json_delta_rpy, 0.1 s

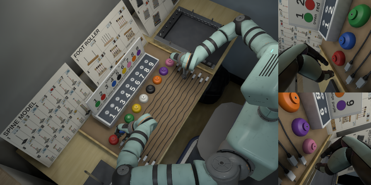R 476 -267 85, -1 -51 -86, 100 0 -1, 8, tips 12 25 104, 13 53 105, 5 37 62. L 478 256 87, 0 51 -86, -100 0 0, 8, tips 12 -25 104, 13 -54 105, 5 -37 62. Base. Camera 161 461 1273, 29 -34 -90, -83 -56 -5

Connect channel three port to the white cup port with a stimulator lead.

{"right": {"position": {"x": -1.1, "y": 0.2, "z": -4.6}, "rotation": {"roll": -0.9, "pitch": -0.1, "yaw": -0.2}}, "left": {"position": {"x": -0.1, "y": -0.1, "z": -4.2}, "rotation": {"roll": 0.7, "pitch": 0.0, "yaw": 0.0}, "grip": 0.11}}
